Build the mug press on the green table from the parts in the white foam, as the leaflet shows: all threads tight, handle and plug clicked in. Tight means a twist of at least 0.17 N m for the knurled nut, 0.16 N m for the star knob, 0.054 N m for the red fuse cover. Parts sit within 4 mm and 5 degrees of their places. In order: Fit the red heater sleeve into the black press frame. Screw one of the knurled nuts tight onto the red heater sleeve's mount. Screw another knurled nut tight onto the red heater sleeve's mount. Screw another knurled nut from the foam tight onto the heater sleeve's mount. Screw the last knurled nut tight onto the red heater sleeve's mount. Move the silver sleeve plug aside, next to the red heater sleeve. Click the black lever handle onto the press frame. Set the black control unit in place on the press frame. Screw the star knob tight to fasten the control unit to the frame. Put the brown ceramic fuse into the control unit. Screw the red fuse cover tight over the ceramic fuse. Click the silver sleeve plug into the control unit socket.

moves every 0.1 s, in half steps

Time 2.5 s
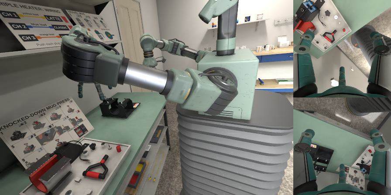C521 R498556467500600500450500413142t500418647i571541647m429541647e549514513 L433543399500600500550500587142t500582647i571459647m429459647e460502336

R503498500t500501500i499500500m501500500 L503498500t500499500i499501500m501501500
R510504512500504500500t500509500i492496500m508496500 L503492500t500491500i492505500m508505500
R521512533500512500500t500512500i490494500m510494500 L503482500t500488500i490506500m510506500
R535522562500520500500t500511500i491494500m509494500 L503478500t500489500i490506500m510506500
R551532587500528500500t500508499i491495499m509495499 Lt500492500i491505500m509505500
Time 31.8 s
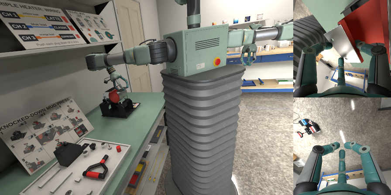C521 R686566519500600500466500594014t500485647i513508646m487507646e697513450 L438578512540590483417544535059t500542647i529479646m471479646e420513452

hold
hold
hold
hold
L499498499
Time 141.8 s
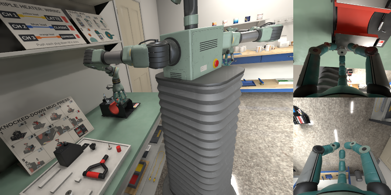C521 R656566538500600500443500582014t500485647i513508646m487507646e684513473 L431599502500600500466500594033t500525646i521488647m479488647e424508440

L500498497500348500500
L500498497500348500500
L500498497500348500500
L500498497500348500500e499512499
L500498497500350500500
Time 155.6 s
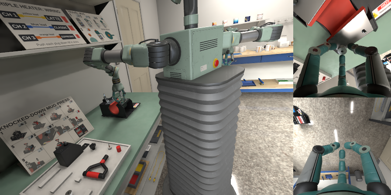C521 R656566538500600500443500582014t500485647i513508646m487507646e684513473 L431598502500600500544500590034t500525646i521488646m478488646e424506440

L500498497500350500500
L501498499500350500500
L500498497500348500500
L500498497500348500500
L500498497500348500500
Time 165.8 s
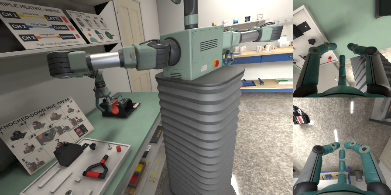C521 R655566538500600500443500582014t500485647i513508646m487507646e684513474 L421586444500600500514500599033t500525646i521488646m478488646e419506376

L486494406500384500500
L486494406500384500500
L484494404500384500500
L486494406500384500500
L486494406500384500500
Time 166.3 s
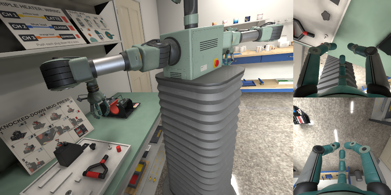C521 R655566538500600500443500582014t500485647i513508646m487507646e684512474 L417585424500600501435500576033t500525646i521488646m478488646e428512356

L486494406499384499500
L484494404499384499500e560534425
L484494404500382500500
L486494406500384500500
L488494406500384500500
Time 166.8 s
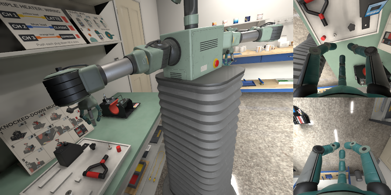C521 R655566538500600500443500582014t500485647i513508646m487507646e684513474 L414584406500600501400500509033t500525646i521488646m478488646e440518339

L487494404500384500500e563532446
L487494404499384499500e561532450
L486494406499384499500e557532458
L486494406500384500500e556534465
L486496406500384500500e552530469
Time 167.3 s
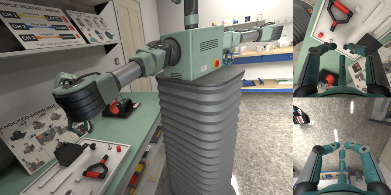C521 R655566538500600500443500582014t500485647i513508646m487507646e684513474 L410583384500600501434501425033t500525646i521488646m478488646e453525329

L486494406499384501500e552532472
L486496406499384499500e544526478
L486494409499386499500e542528481
L488494418500398500500e535520486
L490496431500414500500e525504487
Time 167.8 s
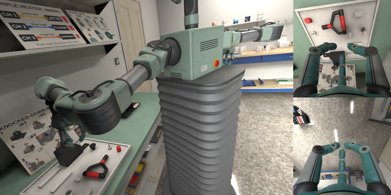C521 R655566538500600500443500582014t500485647i513508646m487507646e684513474 L407582365500600501511501401033t500525646i521488646m478488646e463531324

L494496456499444501500e518494489
hold
L500498494
hold
hold
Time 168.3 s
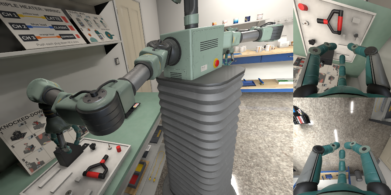C521 R655566538500600500443500582014t500485647i513508646m487507646e684512474 L406582359500600500535500406033t500525646i521488646m478488646e465531322

hold
hold
L501498501
hold
hold
L500498503
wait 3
B500501500
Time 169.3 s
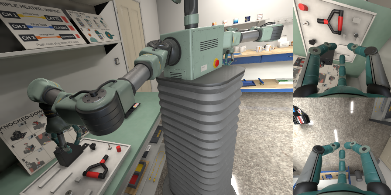C521 R655566538500600500443500582014t500485647i513508646m487507646e684512474 L406582360500600500535500406033t500525646i521488646m478488646e465531322

B495508500
B488521500
L498502490501500499500 B482533501
B480537501
B483532501
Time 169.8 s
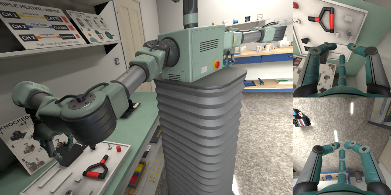C521 R650566525500600500443500582014t500485647i513508646m487507646e678512461 L401582347500600500535500406033t500525646i521488646m478488646e460531310

B490520500
hold
hold
hold
hold
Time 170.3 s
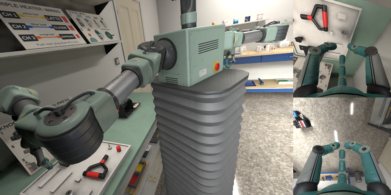C521 R648567522500600499443500582014t500485647i513508646m487507646e676513457 L399581343500600499535500406033t500525646i521488646m478488646e457530305

hold
hold
hold
L500498500
hold
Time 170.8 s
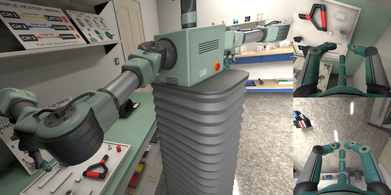C521 R647565519500600500443500582014t500485647i513508646m487507646e676512456 L398583341500600500535500406033t500525646i521488646m478488646e457531305

hold
hold
hold
hold
R500500497 L500504497
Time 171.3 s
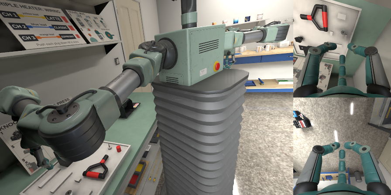C521 R648566520500600500443500582014t500485647i513508646m487507646e676512457 L399582342500600500535500406033t500525646i521488646m478488646e457530305

R500512500e500514500 L500512500e500514500
R501528501e500530500 L500526500e500530500
R501548501e500546500 L501544501e500546500
R500560500e500556500 L501558501e500556500
R500564500e500560500 L500564500e500560500
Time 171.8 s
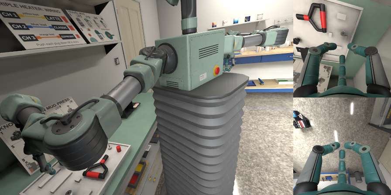C521 R648573520500600500443500582014t500485647i513508646m487507646e676519457 L399589342500600500535500406033t500525646i521488646m478488646e457537305

R501562499e500562500 L500564500e500562500
R501558499e500560500 L501560499e500560500
R501556499e500560500 L501556499e500560500
R500556500e500558500 L500554500e500558500
R500552500e500556500 L500550500e500556500
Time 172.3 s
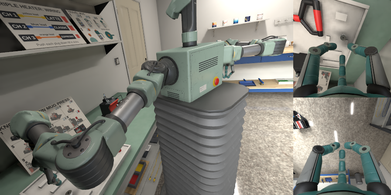C521 R648586520500600500443500582014t500485647i513508646m487507646e676532456 L399603342500600500535500406033t500525646i521488646m478488646e458550305

R500552500e500554500 L500550500e500554500
R500544500e500550500 L500544500e500550500
R500532500e500542500 L500534500e499542499
R500516500
hold
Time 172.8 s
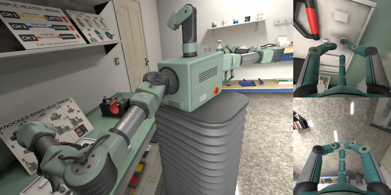C521 R647595520500600500443500582014t500485647i513508646m487507646e676542456 L399612342500600500535500406033t500525646i521488646m478488646e457560305

hold
hold
hold
hold
L503516497
L505534494
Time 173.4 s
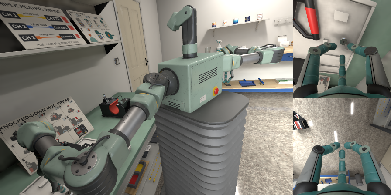C521 R647595520500600500443500582014t500485647i513508646m487507646e676542457 L399612342500600500535500406033t500525646i521488646m478488646e457560305

L505548491
L504550493
L501548496
L501542499e507524504
L500528500e503522506
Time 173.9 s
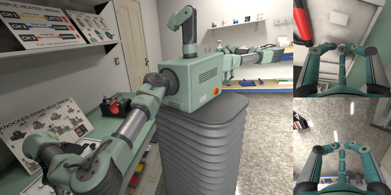C521 R647595520500600500443500582014t500485647i513508646m487507646e676542457 L399622341500600500535500406033t500525646i521488646m478488646e459564305

hold
hold
hold
hold
Lt500492500i493504500m507503500
Lt500488500i490506500m510505500
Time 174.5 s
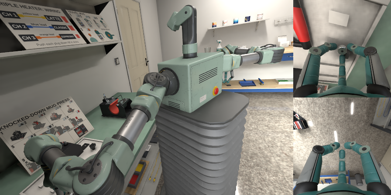C521 R647595520500600500443500582014t500485647i513508646m487507646e676542457 L399624341500600500535500406027t500521647i519489647m480489646e459566305

Li490506500m510505500
Lt500498499i497502499m502501499
Lt500495496i492505494m508504495
Lt500490493i485508490m514508491
L501486501t500487493i484509489m516509490
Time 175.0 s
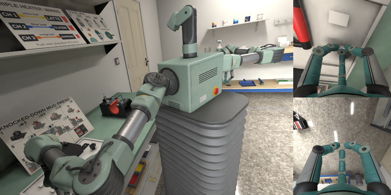C521 R647595520500600500443500582014t500485647i513508646m487507646e676542457 L399624341500600500535500406018t500517646i515492646m484491646e459566305

L503460506t500488494i484509491
L507444531500502500500
L515444570500508500500i485508492
R501500501 L522454607500512500500m515508492
L526464629500512500500e441490533
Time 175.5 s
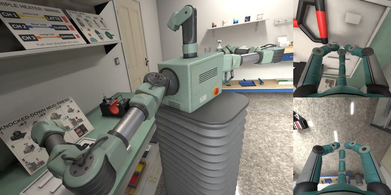C521 R648595520500600500443500582014t500485647i513508646m487507646e676542457 L402615353500600500531500405018t500516645i515492646m485491645e455562306

L526470638500514500500e428492543
L528470639500514500500e420476549
L529472637501514499500e413460556
L530472636501514499500e410442564
L529472637501514499500e407430572
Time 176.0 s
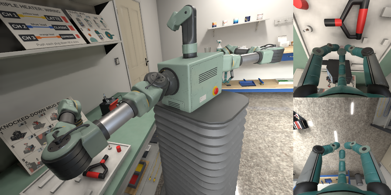C521 R647595520500600500443500582014t500485647i513508646m487507646e676542457 L408609382500600499522499402018t500516645i515492646m485491645e438555317

L529472637503514500500e406420588
L529472637503512500500
L529472637501512499500
L529472637501514499500e421428625
L529472637501514499500e433438631
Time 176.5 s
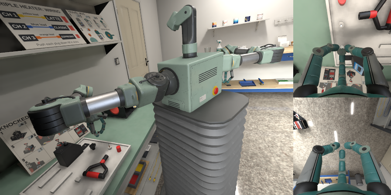C521 R647595520500600500443500582014t500485647i513508646m487507646e676542457 L413603411500600499512499401018t500516645i515492646m485491645e419538339

L531474639503514500500
L531474639503514500500
L531472639503514500500
L529472637501514499500
L529472637501514499500
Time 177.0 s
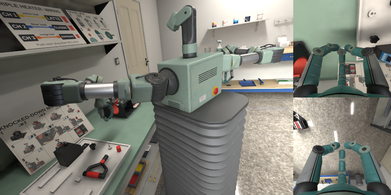C521 R647595520500600500443500582014t500485647i513508646m487507646e676542456 L419598440500600499502499400018t500516645i515492646m485491645e410528369

L529472637501514499500
L529472637503514500500e504472639
L529472635503514500500e514474640
L529472635503514500500e522476636
L529472635501514501500
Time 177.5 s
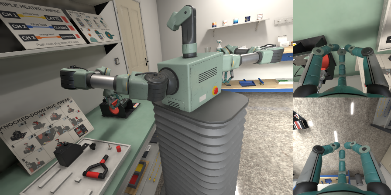C521 R648595520500600500443500582014t500485647i513508646m487507646e676542456 L425593470500600499492499400018t500516645i515492646m485491645e411522399

L528470636501512501500
L529470635500512500500
L528472633501514499500
L529474635503514500500
L528482633503514500500t500489495i484507492m514509492
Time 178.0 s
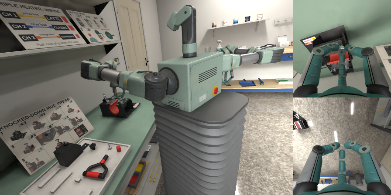C521 R648595521500600500443500582014t500485647i513508646m487507646e676542456 L432587499500600499482499402018t500516645i515492646m485491645e421520427

L529490635501514501500
L524506616501512501500
L518522584501508501500
L509528549
hold
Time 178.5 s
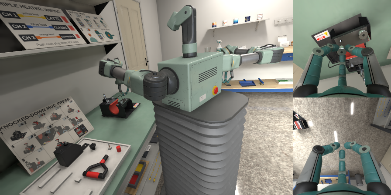C521 R648596521500600500443500582014t500485647i513508646m487507646e676542456 L436590519500600499476499403018t500516646i515491646m484492645e436524448

Lt500493497i490505495m510505495
hold
L500498497
Lm511505495
L503500497
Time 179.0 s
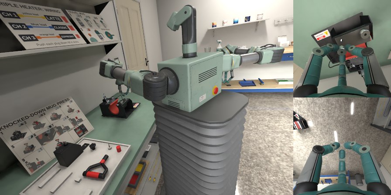C521 R648595520500600500443500582014t500485647i513508646m487507646e676542456 L436591520500600500476500403019t500517646i515491646m484492646e437525449

L508508491
L515518487
L515524487
L508528491
L504528496
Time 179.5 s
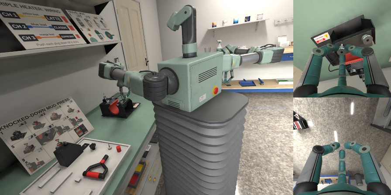C521 R648595520500600500443500582014t500485647i513508646m487507646e676542456 L438596519500600500476500403019t500517646i515491646m484492646e436527448

L501526496i491506495
L500518497
L500508497
Lt500492496i490506494m512505494
Lt500490495i488507493m514506493
Lt500489495i486508493m515507492
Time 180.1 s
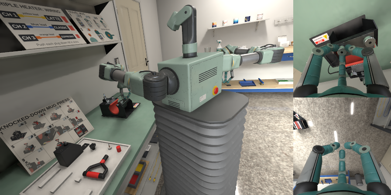C521 R648595520500600500443500582014t500485647i513508646m487507646e676542456 L438598518500600500476500403018t500517645i515492645m484492645e435529449

Li485508493m516507492
L500502497500528500500
L500502497500574500500i486508492
L500502497500618500500
L501502499500642500500
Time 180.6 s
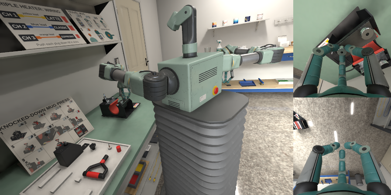C521 R648595520500600500443500582014t500485647i513508646m487507646e676542456 L438598518500600500437500422018t500517645i515492645m484492645e436529449

L503502497500650500500
L503502497500652500500
L503502497500654500500
L503502497500654500500
L503502497500654500500
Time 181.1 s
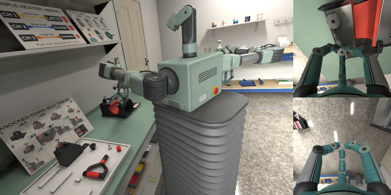C521 R648595520500600500443500582014t500485647i513508646m487507646e676542456 L438598519500600500402500520018t500517646i515492645m484492645e436527449

L503502497500654500500
L504502496500654500500
L504502496500654500500
L503502494500654500500
L503502494500654500500
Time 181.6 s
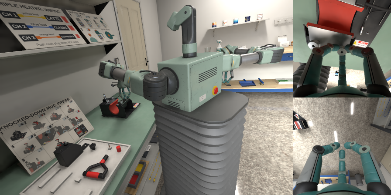C521 R648595520500600500443500582014t500485647i513508646m487507646e676542456 L438598519500600501464499593018t500517646i515492645m485492645e436526449

L503502494500654500500
L503502494500652500500
L503502494499652501500
L500502494499654501500
L500502494500654500500
